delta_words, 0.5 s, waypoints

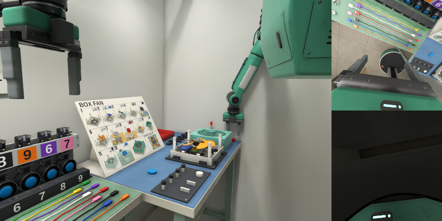R 403 283 1177, 9 98 16, 87 0 -50, 48. L -204 13 360, 0 100 0, 30 0 96, 110. Base. Camera 336, 0 13 99, 100 -1 0

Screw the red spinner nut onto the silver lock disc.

R down 35 tipaway 0 L right 0 tipaway 0 B500500500
